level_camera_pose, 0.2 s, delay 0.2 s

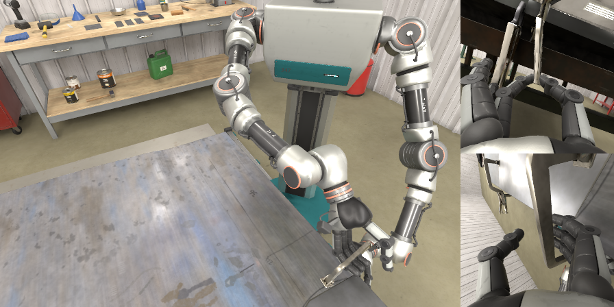R 281 567 302, 36 62 -70, -54 75 38, 44, tips 0 -32 145, 23 30 146, 0 30 146, -23 30 146. L 293 784 407, -76 -36 -54, -47 -27 84, 1, tips 0 10 144, 23 -78 145, 0 -9 146, -23 -78 145. Base. Camera 1508, -2 64 77, 100 4 0
R570642325536562430446575538044t500500500i500500500m500500500r500500500 L573696352424464446453473584001t500500500i500500500m500500500r500500500 B500500500

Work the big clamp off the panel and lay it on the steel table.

R570642325536562430446575538031t500507500i500492500m500492500r500492500 L573696352424465446453473584000t500480489m500533480
